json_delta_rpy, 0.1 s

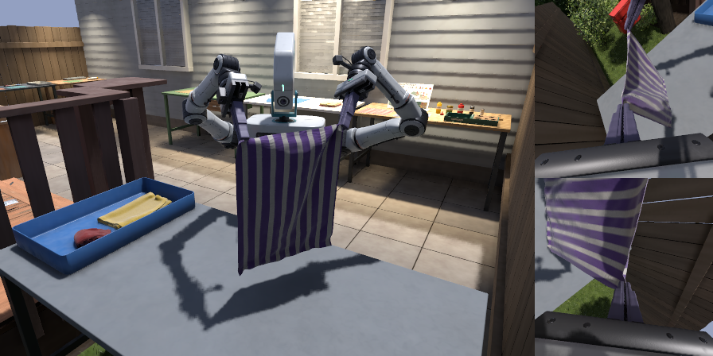R 652 -1 500, 68 38 -62, 47 43 77, 2. L 462 248 501, 72 -17 -67, -59 -67 -46, 2. Base. Camera 1513 261 739, -91 -21 -37, -22 97 -1

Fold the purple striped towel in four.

{"right": {"grip": 0.00}, "left": {"grip": 0.00}}
